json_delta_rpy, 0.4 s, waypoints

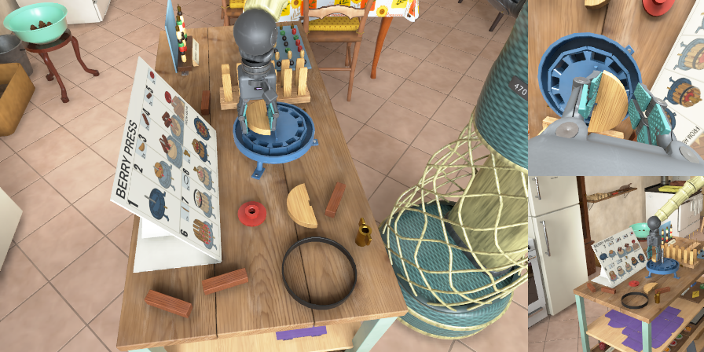R 717 -226 134, 1 0 -100, 98 -20 1, 56. Base. Camera 908 414 726, -19 -61 -77, -95 32 -1

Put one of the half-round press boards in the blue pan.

{"arm": {"position": {"x": -2.6, "y": 1.0, "z": -3.5}, "rotation": {"roll": -0.1, "pitch": 0.0, "yaw": 0.0}, "grip": 0.42}, "base": {"forward": 0.2, "left": 0.0, "turn_left": 0.0}}
